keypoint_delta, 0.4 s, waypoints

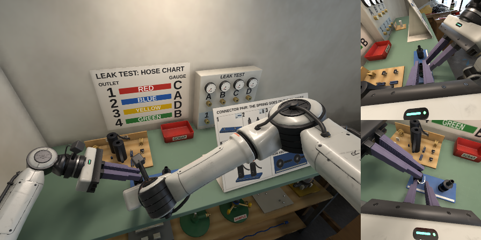R -122 506 345, -30 74 60, 90 0 44, 24. L -148 470 363, 82 52 24, 28 1 -96, 12. Base. Camera 552, 0 56 83, 100 0 0

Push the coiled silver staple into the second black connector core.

R503500502502500500490500496 L500500500499500504501500496 B500500500
